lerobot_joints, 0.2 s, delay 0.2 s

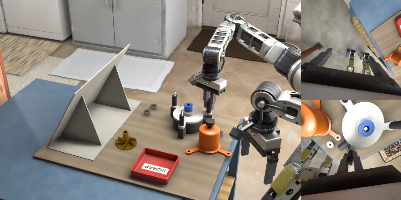R joints 124 73 -117 128 -79 88 25, 334 -284 101, 0 1 -100, 47 -89 -1, 16. L joints 128 44 -108 95 117 -97 49, 434 212 233, 0 0 -100, 0 -100 0, 110. Torso joints 349. Base. Camera 949 947 963, -25 -81 -52, -95 30 -1
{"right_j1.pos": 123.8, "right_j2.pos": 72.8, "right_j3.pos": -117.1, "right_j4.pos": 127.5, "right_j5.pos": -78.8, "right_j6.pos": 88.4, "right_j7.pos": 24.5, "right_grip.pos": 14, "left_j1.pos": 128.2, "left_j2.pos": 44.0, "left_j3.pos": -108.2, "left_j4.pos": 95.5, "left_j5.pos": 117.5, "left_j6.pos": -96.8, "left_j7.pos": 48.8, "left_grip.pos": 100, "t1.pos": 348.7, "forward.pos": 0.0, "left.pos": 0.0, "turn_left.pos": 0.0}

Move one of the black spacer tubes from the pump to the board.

{"right_j1.pos": 128.0, "right_j2.pos": 71.6, "right_j3.pos": -112.3, "right_j4.pos": 124.9, "right_j5.pos": -72.3, "right_j6.pos": 94.9, "right_j7.pos": 24.1, "right_grip.pos": 0, "left_j1.pos": 128.2, "left_j2.pos": 44.0, "left_j3.pos": -108.2, "left_j4.pos": 95.5, "left_j5.pos": 117.5, "left_j6.pos": -96.8, "left_j7.pos": 48.8, "left_grip.pos": 100, "t1.pos": 348.8, "forward.pos": 0.1, "left.pos": 0.0, "turn_left.pos": 0.0}
